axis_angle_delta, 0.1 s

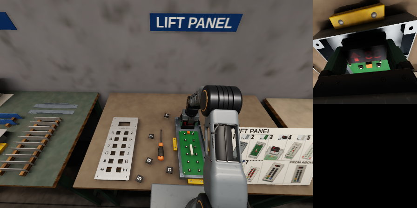R 559 -12 36, 1 1 -100, 0 -100 -1, 79. Base. Camera 19 170 758, 70 3 -72, 4 -100 0

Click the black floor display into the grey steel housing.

position: 0.0 0.0 -1.1; rotation: 0.56 0.82 -0.12 0.3; gripper: 7.0
base: 0.0 0.0 0.0
